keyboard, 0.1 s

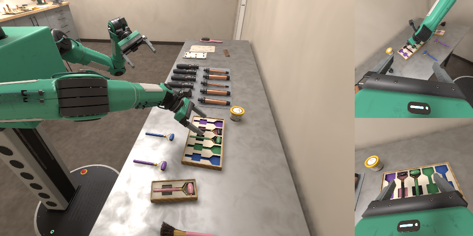R 91 530 619, 78 60 -18, -22 -1 -98, 106. L -166 328 855, 59 51 -63, -81 40 -43, 110. Camera 630, -2 63 78, 100 2 0

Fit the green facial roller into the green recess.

R> a1 f6 x40
